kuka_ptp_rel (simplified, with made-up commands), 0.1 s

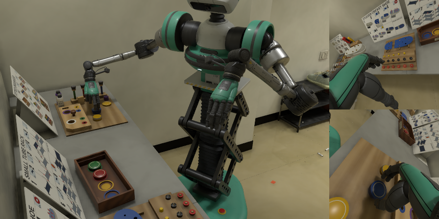R joints -27 54 35 71 98 -80 -96, 266 -589 52, 1 -2 -100, 62 79 0, 55, tips 15 12 124, 24 82 126, 6 82 126, -10 41 62, -21 40 56. L joints 37 49 -18 128 45 -100 39, 456 229 314, 0 0 -100, -100 0 0, 96, tips 15 12 123, 21 -106 124, 4 -106 125, -13 -107 122, -28 -104 102. Torso joints 307. Base. Camera 1344 621 844, -73 -50 -46, -57 82 -1

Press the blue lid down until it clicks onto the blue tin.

R: GRIP(33.1)
R: SET_index({index_x 0.0, index_y -2.9, index_z 0.0})
R: SET_middle({middle_x 0.0, middle_y -2.1, middle_z 0.0})
